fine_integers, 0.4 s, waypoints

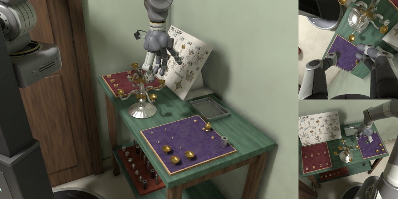R 359 -370 257, 0 0 -100, 99 -16 0, 45, tips 0 -35 176, 30 34 178, 0 33 178, -30 125 157. Base. Camera -516 -772 712, 77 38 -51, 44 -90 -1
35878,-37009,25717,-23864,-20357,23,4541,0,-3540,17598,3034,3353,17804,0,3331,17846,-3035,12497,15653,0,0,0

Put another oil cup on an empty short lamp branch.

28256,-47668,18844,-22038,-22347,1,4530,0,-3554,17592,3034,3368,17801,0,3340,17839,-3034,12504,15647,24,-4,-4
